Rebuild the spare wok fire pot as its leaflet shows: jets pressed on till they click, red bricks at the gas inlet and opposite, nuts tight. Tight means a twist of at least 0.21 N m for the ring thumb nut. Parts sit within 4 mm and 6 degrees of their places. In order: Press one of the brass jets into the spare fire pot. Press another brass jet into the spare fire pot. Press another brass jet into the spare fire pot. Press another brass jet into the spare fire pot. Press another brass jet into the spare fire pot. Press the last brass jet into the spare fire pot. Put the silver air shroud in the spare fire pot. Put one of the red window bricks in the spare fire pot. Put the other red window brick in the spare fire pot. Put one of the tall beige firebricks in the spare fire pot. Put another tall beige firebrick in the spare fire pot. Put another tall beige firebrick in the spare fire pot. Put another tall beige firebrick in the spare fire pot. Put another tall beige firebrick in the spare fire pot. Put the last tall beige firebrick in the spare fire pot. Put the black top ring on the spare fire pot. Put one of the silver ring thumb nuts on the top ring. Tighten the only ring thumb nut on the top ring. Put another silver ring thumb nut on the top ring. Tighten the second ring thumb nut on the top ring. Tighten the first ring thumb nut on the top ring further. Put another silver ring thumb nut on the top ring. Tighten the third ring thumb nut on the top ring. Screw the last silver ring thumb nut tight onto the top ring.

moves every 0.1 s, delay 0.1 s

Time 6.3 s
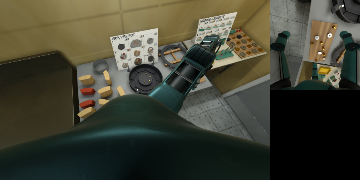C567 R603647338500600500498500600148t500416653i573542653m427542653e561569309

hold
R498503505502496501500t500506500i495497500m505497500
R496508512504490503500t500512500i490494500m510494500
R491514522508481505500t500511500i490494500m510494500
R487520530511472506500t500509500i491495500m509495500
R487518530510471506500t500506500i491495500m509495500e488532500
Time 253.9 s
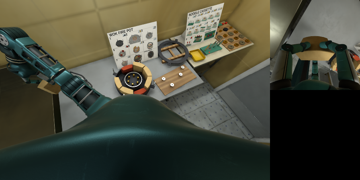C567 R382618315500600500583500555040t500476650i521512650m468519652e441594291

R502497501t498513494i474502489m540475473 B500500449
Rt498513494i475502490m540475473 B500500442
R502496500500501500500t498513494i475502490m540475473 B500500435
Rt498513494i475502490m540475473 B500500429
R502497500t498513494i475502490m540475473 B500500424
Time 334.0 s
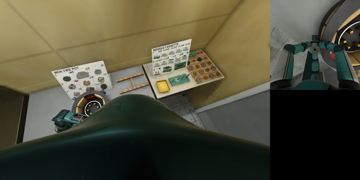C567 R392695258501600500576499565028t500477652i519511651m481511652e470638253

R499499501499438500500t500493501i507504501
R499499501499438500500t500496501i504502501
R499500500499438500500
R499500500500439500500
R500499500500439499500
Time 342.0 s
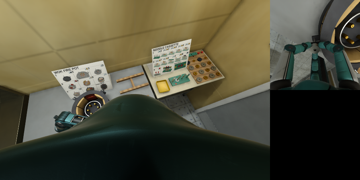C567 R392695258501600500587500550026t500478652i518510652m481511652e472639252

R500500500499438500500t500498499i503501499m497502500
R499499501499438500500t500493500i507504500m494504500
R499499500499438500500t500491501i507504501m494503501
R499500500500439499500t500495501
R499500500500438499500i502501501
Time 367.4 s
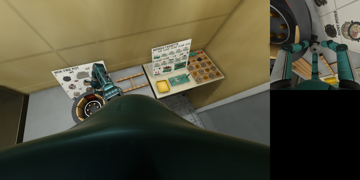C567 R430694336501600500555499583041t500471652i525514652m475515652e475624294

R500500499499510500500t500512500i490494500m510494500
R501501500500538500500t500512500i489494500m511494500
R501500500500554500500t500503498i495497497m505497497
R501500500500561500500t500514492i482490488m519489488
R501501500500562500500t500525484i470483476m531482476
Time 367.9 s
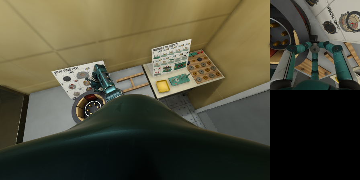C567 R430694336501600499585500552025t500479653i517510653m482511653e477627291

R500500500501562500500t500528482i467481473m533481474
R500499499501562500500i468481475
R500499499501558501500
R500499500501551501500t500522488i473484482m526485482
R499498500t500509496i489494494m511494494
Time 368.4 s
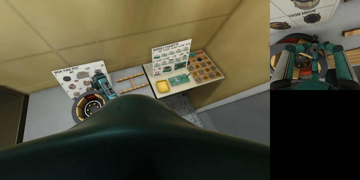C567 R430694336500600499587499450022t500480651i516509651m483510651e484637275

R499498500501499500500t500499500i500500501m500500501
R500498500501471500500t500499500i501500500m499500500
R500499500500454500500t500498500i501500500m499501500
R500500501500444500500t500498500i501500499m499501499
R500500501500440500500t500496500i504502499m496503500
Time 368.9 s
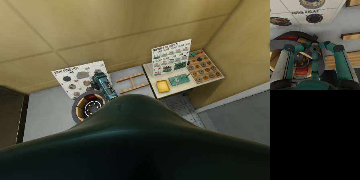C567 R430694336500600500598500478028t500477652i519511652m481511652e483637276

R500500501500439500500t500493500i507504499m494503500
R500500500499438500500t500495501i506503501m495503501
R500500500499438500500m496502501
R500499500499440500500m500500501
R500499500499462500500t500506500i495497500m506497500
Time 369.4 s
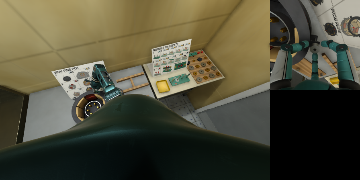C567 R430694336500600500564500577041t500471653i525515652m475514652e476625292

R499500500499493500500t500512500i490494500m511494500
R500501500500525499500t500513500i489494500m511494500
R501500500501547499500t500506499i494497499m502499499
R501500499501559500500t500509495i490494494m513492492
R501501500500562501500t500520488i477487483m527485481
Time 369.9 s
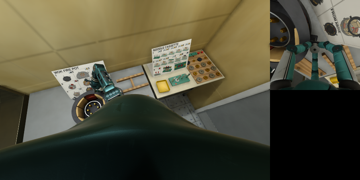C567 R430694336501600500579499562025t500479654i518510653m481511653e475625293

R500501500500563501500t500528482i467481473m535480472
R500500500501563500500
R500499500501560500500i469482475m533481474
R500499500501556501500
R500498500501544501500
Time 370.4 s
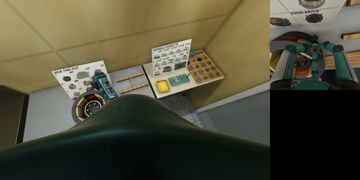C567 R430695336501600499591499458022t500481651i516509651m483510651e483637276

R500498500501524501500
R500498500501508500500t500524485i471483478m531482477
Rt500519490i477487485m525486484
Rt500518491i478487486m524486485
Rt500518490
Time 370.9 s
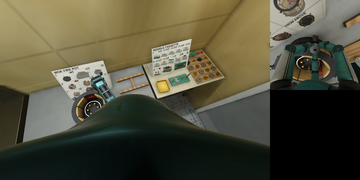C567 R430695336500600500574500433022t500480651i517510651m483510652e484639272

Ri478487485
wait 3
R500497501
hold
Rt500520489i476486484m526485483
Rt500523487i473484480m529483479
R501497500500499500500t500520489i476486484m525485483
R500497500500493500500t500508497i490494495m510494495
R500497501500484500500t500499500i501500500m499500500
R501497500500468500500t500499500
R501498500500452500500t500498500i501501500m499501500
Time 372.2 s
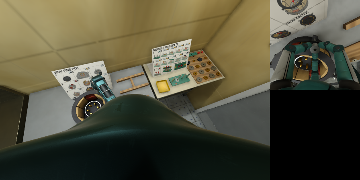C567 R430694336500600499581499441025t500480652i518510652m482511652e484638273

R501500500500442500500t500498500i501501500
R500501500499439500500t500495500i504503500m495503500
R500501500499438500500t500493500i506503500m494504500
R500500499499438500500
R500500499499438500500t500497500i504502500
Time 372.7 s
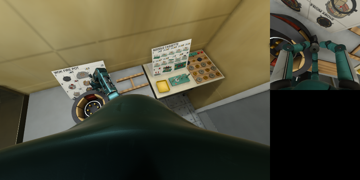C567 R430694336501600501594499534036t500473652i522513652m477513652e480631285

R500500499499440500500t500501500i500500501m501499500
R500499499498464500500t500507500i494497500m507496500
R500499499499496500500t500511500i491495500m510494500
R501500499500528499500t500511500i490494500m510494500
R501500499500549499500i495497500m505497500
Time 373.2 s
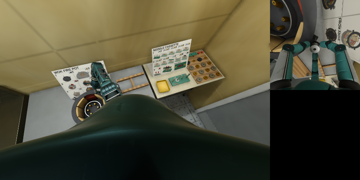C567 R430694336500600500545500589034t500475652i522513652m479512652e472620297

R501500499500560500500t500509495i489493493m513492492
R501501499500563501500t500520488i475486482m526485481
R500501499500562501500t500528481i467481472m534480471
R500500499501562500500t500528483i469482475m532481474
R499499499501561500500
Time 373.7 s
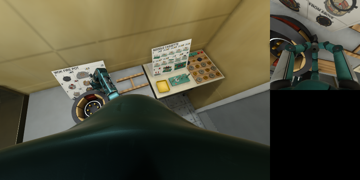C567 R431694336501600499600499509021t500479652i516509651m484509651e482634282

R499499500501558500500t500526485i471483478m530482477
R499499500501538501500t500513494i485491491m516491491
R499499501502508501500t500499500i499500500m501500500
R499499501501478500500i501500500m499500500
R500499501500457499500t500499500i501500500m499500500
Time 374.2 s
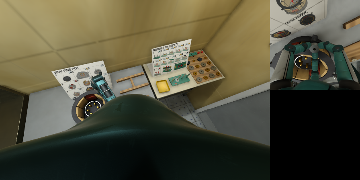C567 R430694336500600499579500439023t500479652i517510651m483510652e484638273

R500500501500445500500t500499499i501500499m499501499
R499500501500440501500t500497499i502501499m498501499
R499500500500438501500t500493500i507504500m492504500
R500499501500438500500i507504501m492505501
R500500501500438500500t500497501m494503501
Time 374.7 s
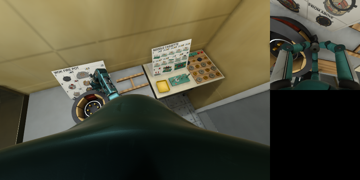C567 R430694336501600500596499528033t500473651i520512651m479512651e481632284

R500500501499438500500m498501501
R500499499499456500500t500504501i496498501m505497501
R500498499499487500500t500509500i491495500m510494500
R501500499500519499500t500512500i490494500m511494500
R501500500500544499500t500512500i490494500m510494500
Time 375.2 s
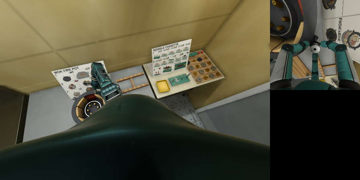C567 R430694336500600500546500589034t500474653i522513653m478512653e472620297

R501500500500557500500t500504498i494497497m507496496
R501501500500562500500t500514491i481489487m522488485
R500501500500562500500t500525483i469482474m533481473
R500500500501562500500t500527483i468481474m533481473
R500499500502561500500
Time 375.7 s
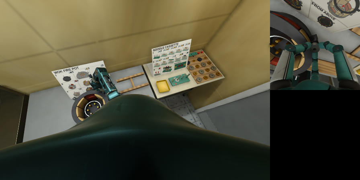C567 R431694336501600498599499515022t500480651i516509651m484509652e481633283

R500499500502559501500
R499498501501545501500t500517492i480488488m521488487
R499498501501517501500t500503499i496498499m504498499
R500499501500487500500t500499500i501500500m499500500
R501499501500463500500t500498500m499500500
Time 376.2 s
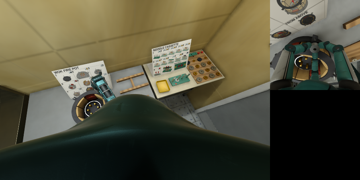C567 R430694336500600499578500438023t500480651i517510652m483510652e484638273

R500500501500449500500t500498499i501500499m499500499
R499500500500441500500t500498499i502501499m499501499
R499500500499439500500t500494500i507504500m493504500
R500500500499438500500t500492501i507504501m492505500
R500499500499438501500t500496501
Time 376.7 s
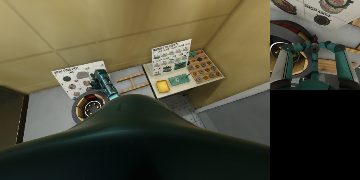C567 R430694336501600500598499519032t500475651i520512651m479512652e481633283

R500499500499438500500m498501500
R500499499499446500500t500502501i498499501m503498501
R499499498498474500500t500507500i493496500m508495500
R500500499499506500500t500512500i490494500m510494500
R501500500500535500500t500512500i489494500m511494500
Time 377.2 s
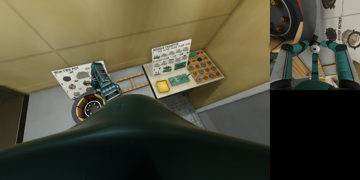C567 R430694336500600500545500589037t500473653i523513653m477513653e472619297

R501500500500553500500t500501499i499500499m501499499
R501500499500561500500t500509494i488493492m513492491
R501501500500563500500t500520488i475486482m526485481
R500500500500562500500t500528483i467481474m533481475
R500499500501561500500m531482476
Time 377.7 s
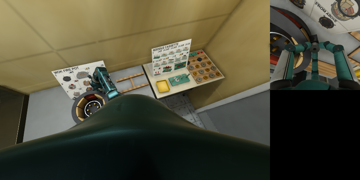C567 R430694336501600499597499523023t500479651i517510651m484510651e481632284

R500499500502558501500
R500499501501554501500
R500498501501537501500t500525485i468481475
hold
R500498501501503500500
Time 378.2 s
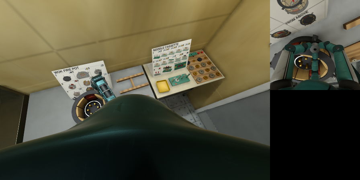C567 R430694336500600499576500435022t500480651i517510651m484509651e484638272

hold
R501498501500500500500
hold
Rt500522488i472483479m527485481
R501498501500494500500t500509496i487492493m512493494
R501498501500485500500t500499500i500500501m500500501
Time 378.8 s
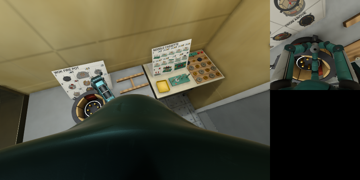C567 R430694336500600500574500433022t500480651i517510651m484509651e484639272

R501499501500469500500t500499500i501500500m499500500
R501499501500454500500t500499499i501501499m499500499
R501500501499444500500t500499500i501501499m499500499
R500500500499440500500t500496500i504502500m497502499
R499500500499438500500t500493501i506504501m494504501
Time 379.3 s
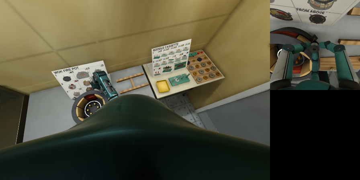C567 R430694336501600500600499497028t500477651i519511651m481511651e483636278

R499500499499437501500t500492501m494504501
R499499499499438501500t500496501i504502501
R500499499499439500500i501500501m499501501
R500499499498458500500t500506500i495497500m505497500
R499499499498490500500t500512500i490494500m509495500
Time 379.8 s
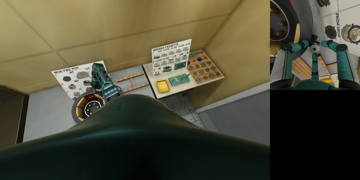C567 R430694336500600501549499587042t500470652i525514653m475514652e474622295

R500500499499522500500t500512500i489494500m510494500
R501500500500546500500t500512500i491495500m509495500
R501500500500558500500t500505497i493496496m508495496
R501501500500562500500t500516490i479488485m522488485
R501501500500563500500t500526482i467481472m532481473
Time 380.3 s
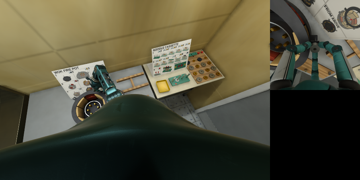C567 R430694336501600500589500545024t500479653i517510653m482510653e478628290

R500500500500563500500t500528483i466480472m533481474
R500499500501560500500t500526484i467481473m532482475
R501498500502557501500
R500498500502544501500t500516492i478487486m521488487
R500498500501517501500t500503499i496498498m504498498
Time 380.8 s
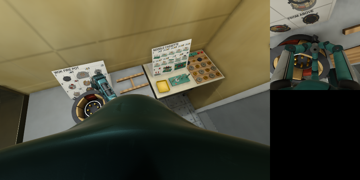C567 R430694336500600499583499445022t500480651i516510652m484509651e484638274

R501498500500487500500t500499500i501500500m499500500
R501499500500463500500t500499500m499501500
R501500500500449500500t500499500i501500500m499501500
R500500501500442500500t500498500i501501500m499501500
R500500501500439500500t500493500i507504500m494503500
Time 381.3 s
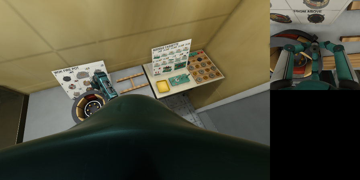C567 R430694336501600500599499486027t500477652i519511652m481511652e483637277

R500500501500438500500t500492500i508504500m494504500
R499499500499438501500i506503500
R499499500499438500500t500499500
R500499500499446500500t500503500i496498500m503499500
R500499499499474500500t500509500i491495500m508495500
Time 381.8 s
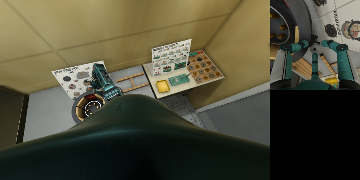C567 R430694336500600500557499582042t500470652i526515652m475514652e475624294

R500499499499506500500t500511501i490494500m509495501
R501500500500536499500t500511501i489494500m510494501
R501500501501553500500t500507500i495497500m499500500
R501501500501561500500t500507496i491495495m510494494
R501502500500562500500t500518489i477487484m524486484
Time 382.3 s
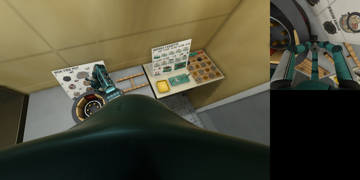C567 R430694336501600500584499554025t500479654i518510654m481511654e477627291

R501501500500563500500t500528482i466480472m534480474
R501500500501562501500t500529482i464479471m535480473
R501499500501559501500
R501499500501554500500t500524486i469482477m530483478
R501499500501531500500t500511495i485492492m514492493
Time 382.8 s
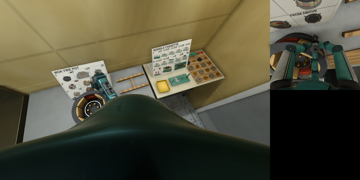C567 R430694336500600498592499461021t500481652i517510652m484509652e484637275

R501499500502502500500t500499500i500500501m500500501
R501499500501474500500t500499500i501500500m499501500
R501500500500455500500t500499500i501501500
R501501501500445500500t500499499i501501499m499501499
R500500502500441500500t500497499i504502499m496502499
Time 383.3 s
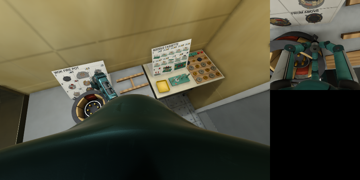C567 R430694336501600499597499477027t500478652i519511653m482510652e483637276

R500500501500439500500t500492500i508505499m492504500
R500499501499438501500t500491501i506504500
R499499500499438501500t500496501
R499499501499439500500i500500501m500500501
R500499500499459500500t500507500i495497500m505497500
